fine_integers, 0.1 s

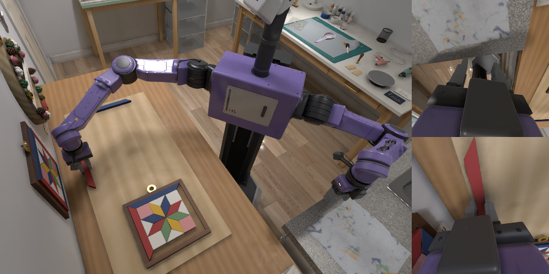R 510 -558 31, 0 1 -100, -78 62 1, 22. L 330 390 187, 0 0 -100, 53 -85 0, 55. Base. Camera 863 53 934, -61 -18 -77, -36 93 7
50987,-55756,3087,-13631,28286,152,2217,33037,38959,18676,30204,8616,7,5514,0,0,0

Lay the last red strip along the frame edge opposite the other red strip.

50995,-55756,3593,-13623,28288,153,19,33008,38980,18677,30203,8616,7,5515,-7,2,-4
